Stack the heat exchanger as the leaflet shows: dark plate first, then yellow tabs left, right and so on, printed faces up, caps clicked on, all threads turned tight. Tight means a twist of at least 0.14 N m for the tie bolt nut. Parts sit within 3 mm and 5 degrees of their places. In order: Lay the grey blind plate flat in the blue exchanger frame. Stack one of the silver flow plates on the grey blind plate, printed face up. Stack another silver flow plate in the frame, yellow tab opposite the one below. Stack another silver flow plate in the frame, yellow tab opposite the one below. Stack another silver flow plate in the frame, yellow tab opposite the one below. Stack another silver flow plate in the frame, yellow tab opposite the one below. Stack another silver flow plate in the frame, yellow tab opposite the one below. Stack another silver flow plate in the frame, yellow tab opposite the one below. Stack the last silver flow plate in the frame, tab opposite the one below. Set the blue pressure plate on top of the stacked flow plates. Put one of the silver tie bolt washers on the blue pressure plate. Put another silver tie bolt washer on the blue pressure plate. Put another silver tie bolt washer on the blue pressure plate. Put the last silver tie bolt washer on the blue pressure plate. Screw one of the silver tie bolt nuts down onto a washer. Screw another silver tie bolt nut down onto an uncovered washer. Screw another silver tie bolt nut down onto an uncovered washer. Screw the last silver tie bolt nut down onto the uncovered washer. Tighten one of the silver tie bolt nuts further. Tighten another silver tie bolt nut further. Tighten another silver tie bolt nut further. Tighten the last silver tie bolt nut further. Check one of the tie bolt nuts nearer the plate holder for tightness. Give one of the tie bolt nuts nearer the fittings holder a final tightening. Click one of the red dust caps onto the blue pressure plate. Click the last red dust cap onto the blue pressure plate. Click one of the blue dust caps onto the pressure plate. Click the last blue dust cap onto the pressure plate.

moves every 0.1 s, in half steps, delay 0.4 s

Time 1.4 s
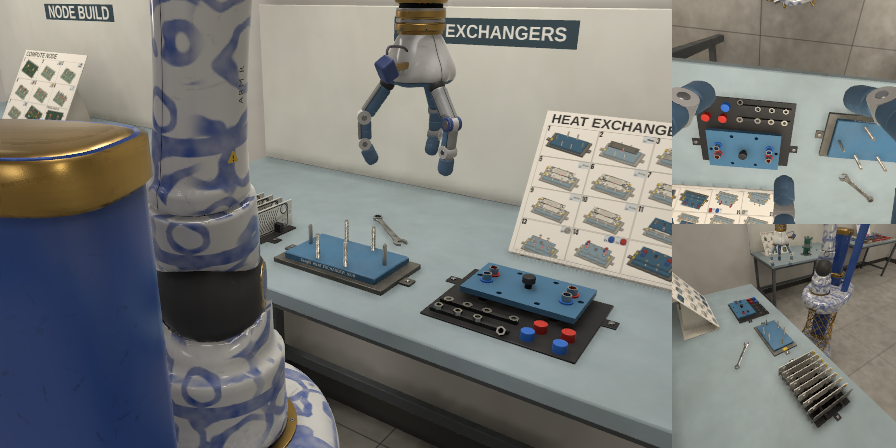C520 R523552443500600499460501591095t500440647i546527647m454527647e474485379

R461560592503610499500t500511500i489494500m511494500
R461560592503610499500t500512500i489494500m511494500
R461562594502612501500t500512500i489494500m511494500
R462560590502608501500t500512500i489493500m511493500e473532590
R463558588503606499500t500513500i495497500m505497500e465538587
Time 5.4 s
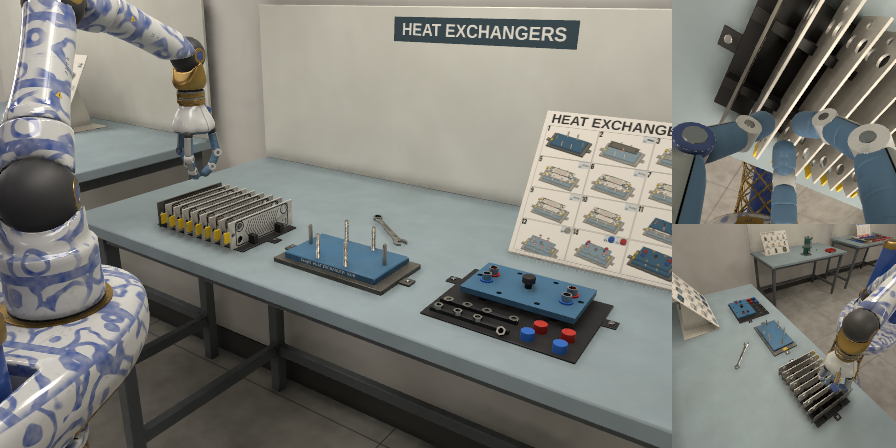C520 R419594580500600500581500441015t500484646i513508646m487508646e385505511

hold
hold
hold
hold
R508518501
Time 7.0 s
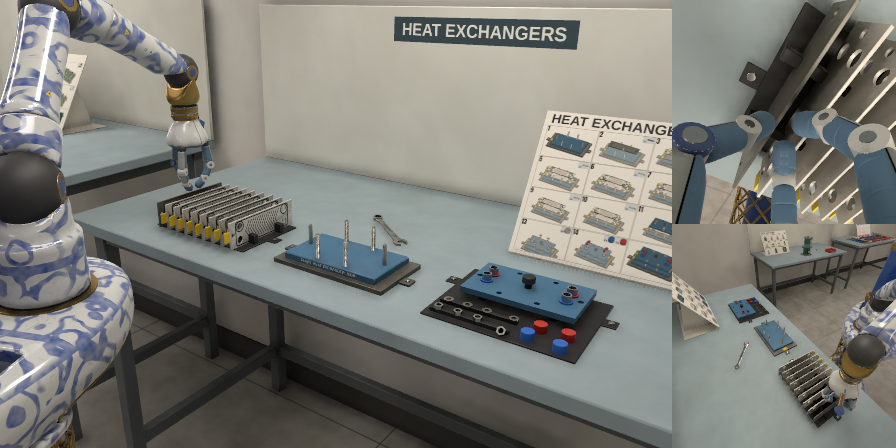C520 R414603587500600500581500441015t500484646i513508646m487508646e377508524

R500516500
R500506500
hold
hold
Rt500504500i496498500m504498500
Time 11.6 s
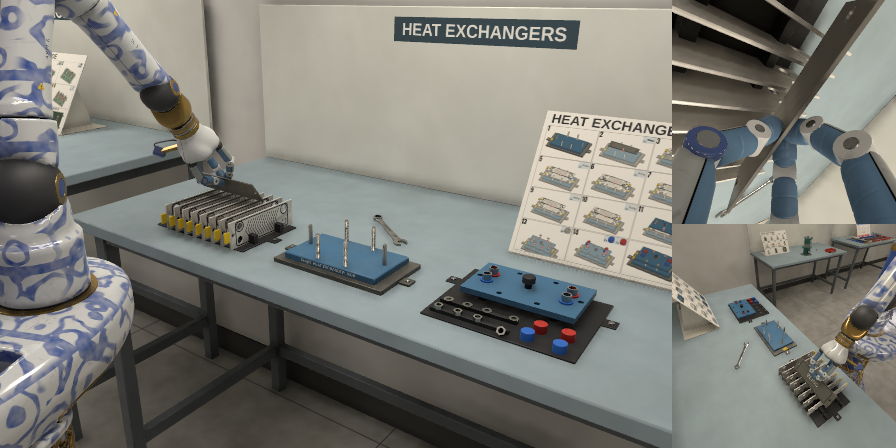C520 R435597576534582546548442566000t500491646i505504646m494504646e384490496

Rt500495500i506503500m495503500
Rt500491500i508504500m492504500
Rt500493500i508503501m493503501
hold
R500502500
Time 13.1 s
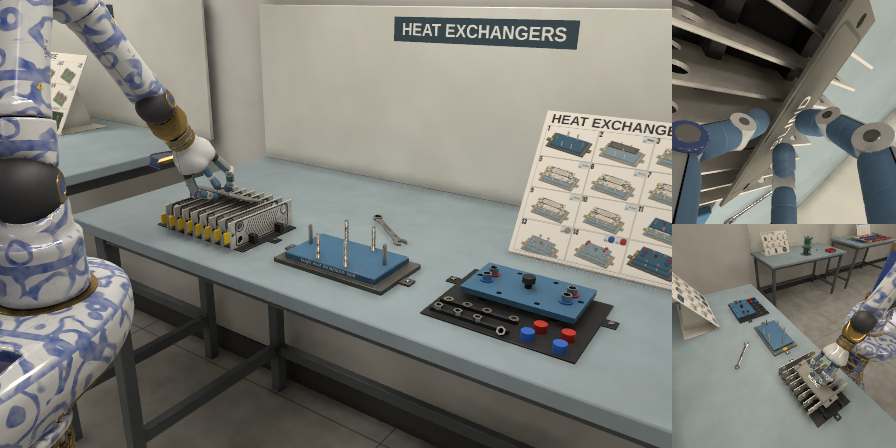C520 R432603573534582546548442566022t500480646i516509647m484509646e381491499

R500500500497500501500t500498500i503502500m496502500
R503500503493500506500t500492500i508505500m492505500
R503500508487500510500t500487500i513507500m487507500
R509498510479500515500t500484500i515509500m485509500
R510496513474500518500t500483500i516509500m484509500
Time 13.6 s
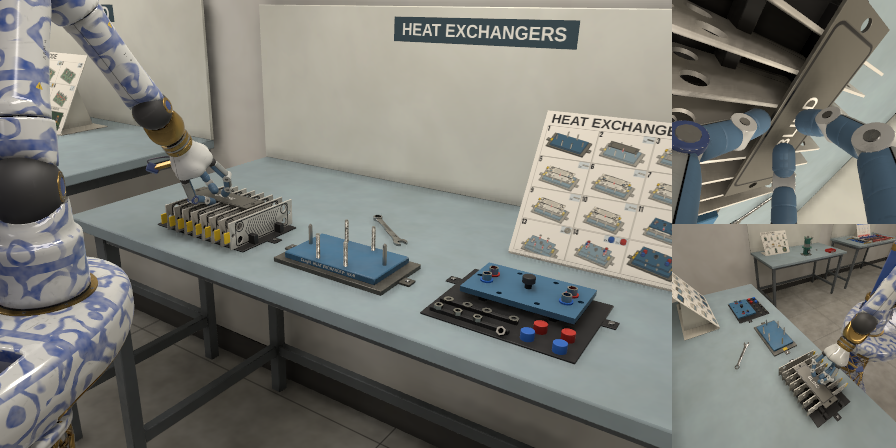C520 R431605571534582546548443566022t500480646i516509647m484509646e380492500

R509494514473500519500t500482500i516510500m484510500
R507494516472500521500t500482500i517510500m484510500
R507496514474500522500t500482500i517510500m484510500
R509498514472500521500t500484500i515509500m485509500
R509498514472498521500
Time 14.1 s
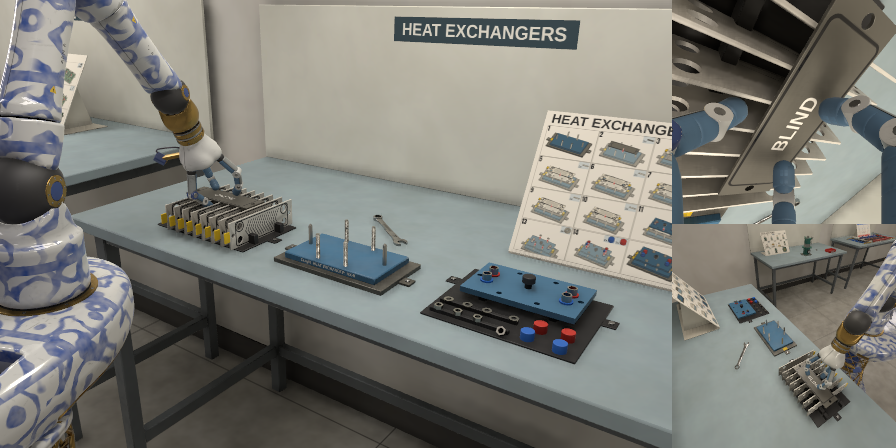C520 R433605573524592531554460574064t500459647i534520647m466520647e391492500

R509498514475498520500
R509500510479500515500
R504500506485500511500
R503500503491500507500
hold
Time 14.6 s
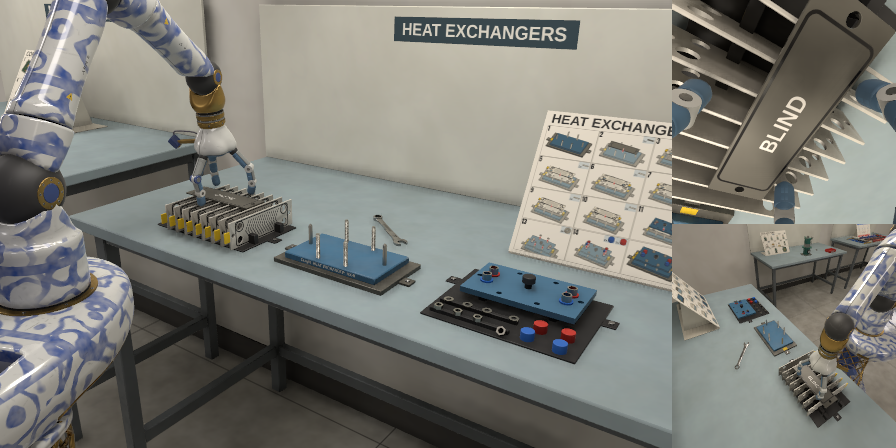C520 R435604577505600507558491581112t500436647i555532647m445532647e401499509

hold
hold
R501514498
R503528499
R502522501
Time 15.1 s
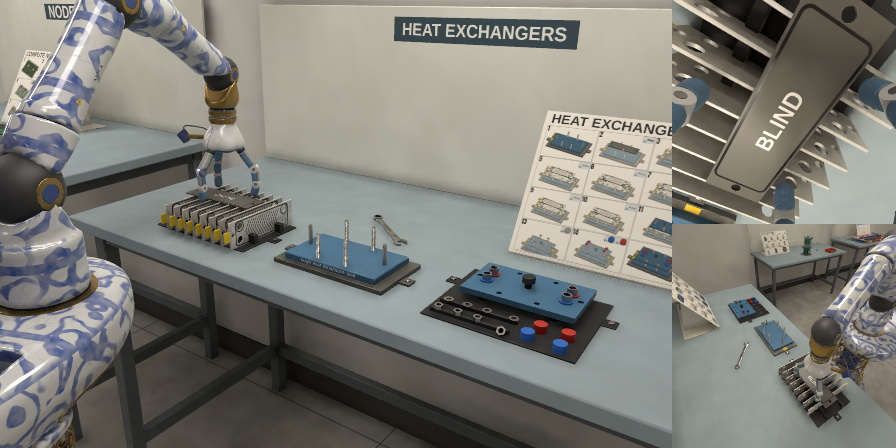C520 R436604578498600497559504581114t500435647i556533647m444533647e406504515

R500508500
hold
hold
Rt500508501
Rt500509501
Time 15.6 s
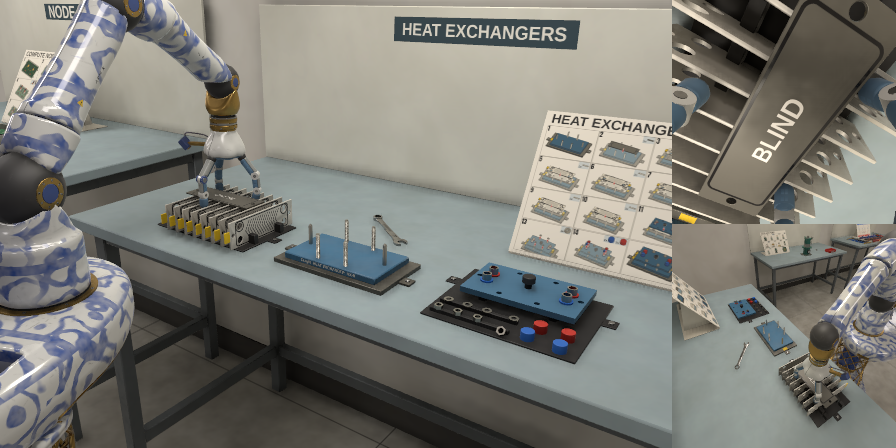C520 R436608578498600497559504581114t500435647i556533647m444533647e406506516

Rt500509501
Rt500509501
Rt500509501
Rt500509500
Rt500509500
Rt500509500
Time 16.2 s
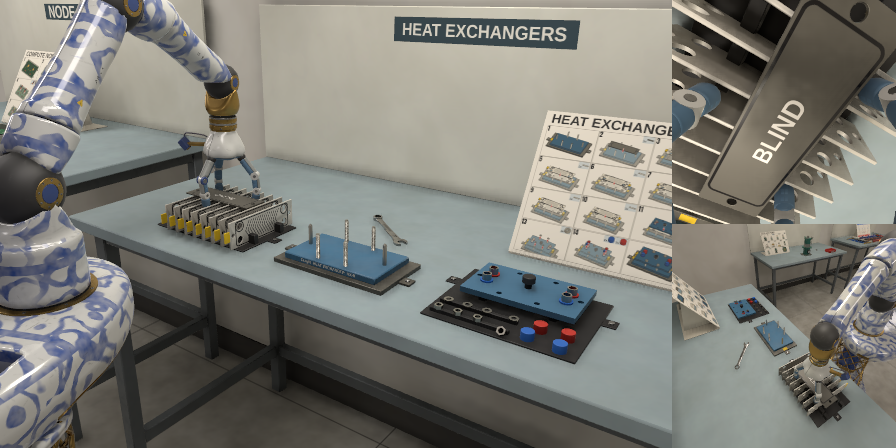C520 R436608578498600497559504581109t500443648i556533647m444533647e406506516

Rt500509500
Rt500507499
Rt500505499
Rt500505499
R500496500t500506499
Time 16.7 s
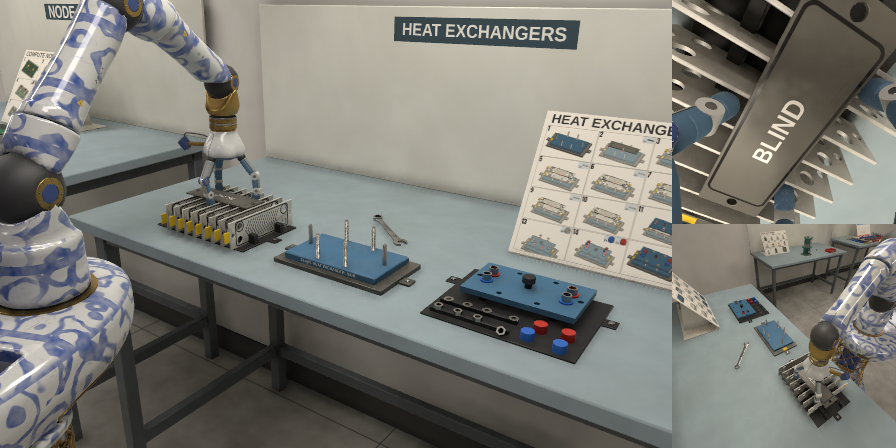C520 R436608578498600497559504581099t500457648i556533647m444533647e406506516

R500480500t500507499m500499500
R501464498t500507498
R507470494500508500500i500498500
R516484487501522498500
R525492480499536497500
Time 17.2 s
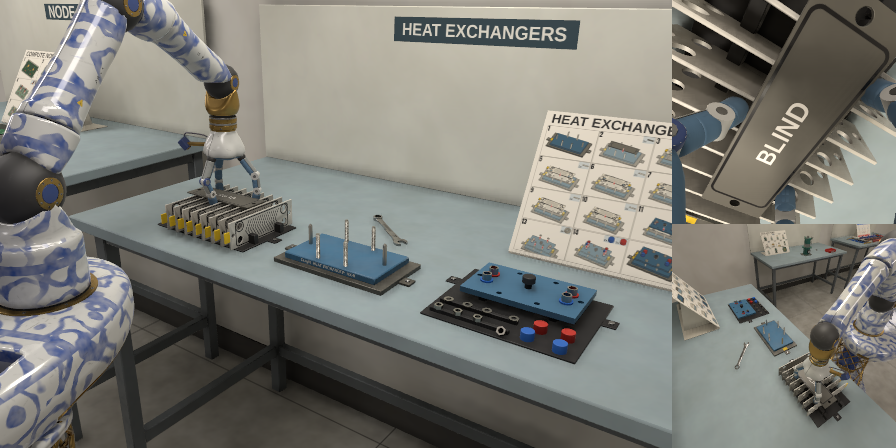C520 R436607578498600497559504581096t500463648i556534647m444534647e406505516

R533490470498548499500
R545486462498564499500
R555484453499578497500
R564486446499590497500
R571488440499600497500
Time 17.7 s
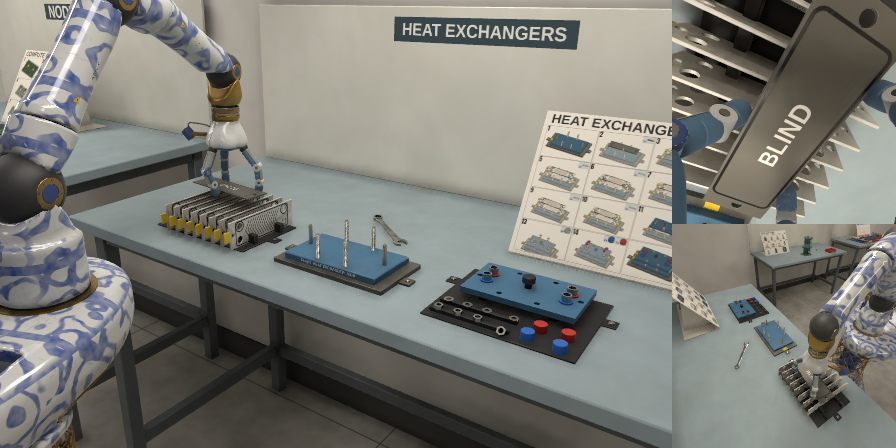C520 R439602575499600497570503571096t500465647i557535647m444535647e405503513

R577492436499608497500
R578498434497610497500
R579500432497610497500
R578500434499610497500
R576498433500612496500
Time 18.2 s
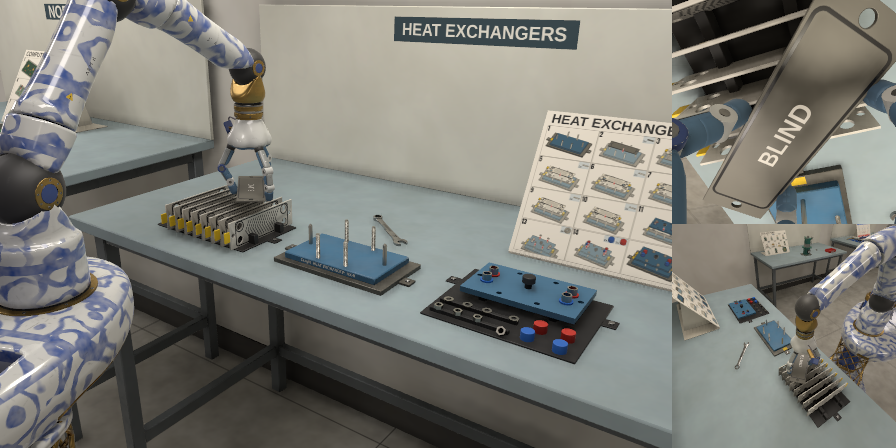C520 R454598562498600498600502503096t500465647i557535647m444535647e407501509

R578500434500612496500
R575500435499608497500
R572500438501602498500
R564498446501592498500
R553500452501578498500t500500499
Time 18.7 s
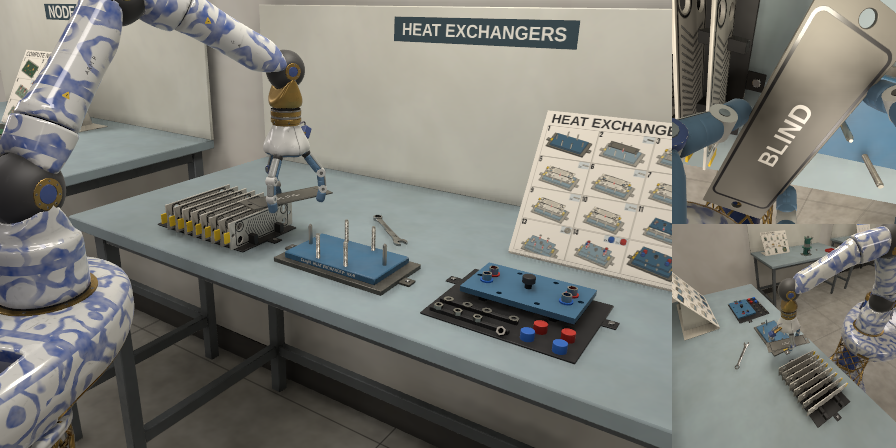C520 R475598544498600499553500416096t500465647i557535647m444535647e411502509

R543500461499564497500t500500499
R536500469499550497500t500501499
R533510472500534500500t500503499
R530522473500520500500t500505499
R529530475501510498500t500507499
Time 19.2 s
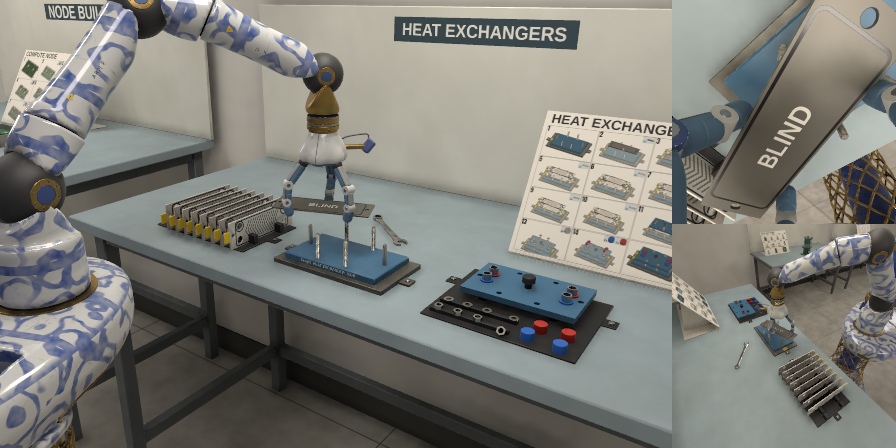C520 R492598529499600500467500406095t500466647i557535647m443535647e419508511

R523530479
R513518488
hold
hold
hold
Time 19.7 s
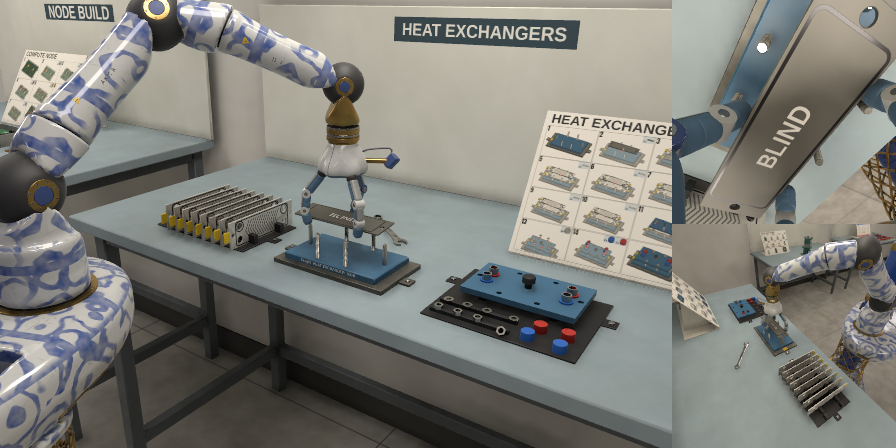C520 R501602521499600500441500419095t500467646i557534647m443535647e426513511

R497508497
R495516496
R494518498
R498516499498502499500
R500516500
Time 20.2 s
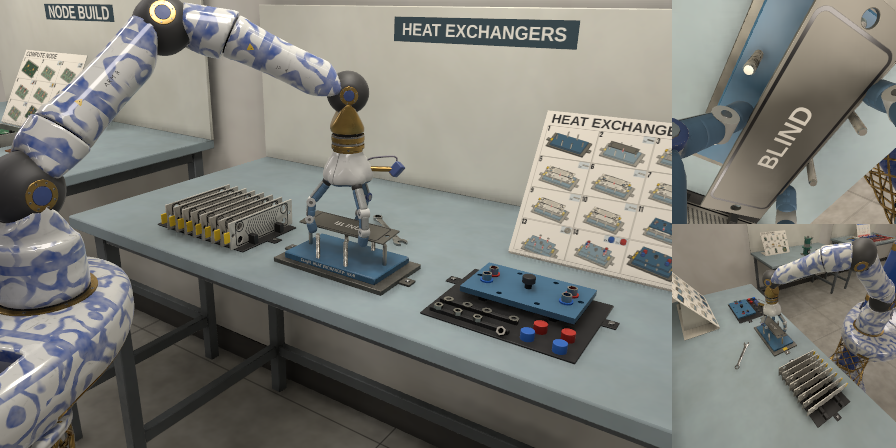C520 R503605519500600501441500419094t500468646i557535647m444535647e428514511

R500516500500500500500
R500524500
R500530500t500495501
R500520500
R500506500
